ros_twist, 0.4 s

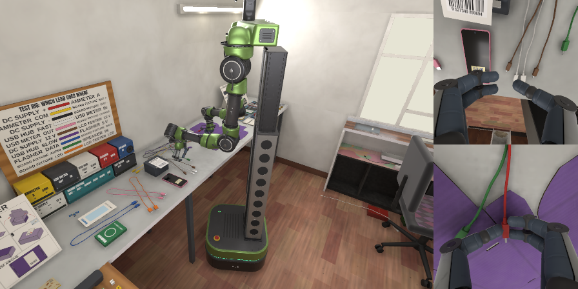R 272 -419 812, 10 -18 -98, 54 -81 21, 6, tips 0 -12 127, 12 11 130, -12 10 130. L 397 69 914, 0 5 -100, -45 -89 -4, 21, tips 0 19 130, 12 -19 130, -12 -19 131. Base. Camera 85 1298 1757, 6 -86 -50, -100 -8 2

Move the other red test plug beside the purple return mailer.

right_twist: {linear: {x: -0.001, y: -0.001, z: -0.010}, angular: {x: 0.00, y: 0.00, z: 0.00}}
right_gripper: {position: 0.000}
right_thumb: {thumb_x: 0.000, thumb_y: -0.004, thumb_z: 0.005}
right_index: {index_x: 0.000, index_y: 0.003, index_z: 0.002}
right_middle: {middle_x: 0.000, middle_y: 0.006, middle_z: 0.004}
left_twist: {linear: {x: 0.000, y: 0.000, z: 0.000}, angular: {x: 0.00, y: 0.00, z: 0.00}}
left_gripper: {position: 0.021}
left_thumb: {thumb_x: 0.000, thumb_y: 0.000, thumb_z: 0.000}
left_index: {index_x: 0.000, index_y: 0.000, index_z: 0.000}
left_middle: {middle_x: 0.000, middle_y: 0.000, middle_z: 0.000}
cmd_vel: {linear: {x: 0.000, y: 0.000}, angular: {z: 0.000}}
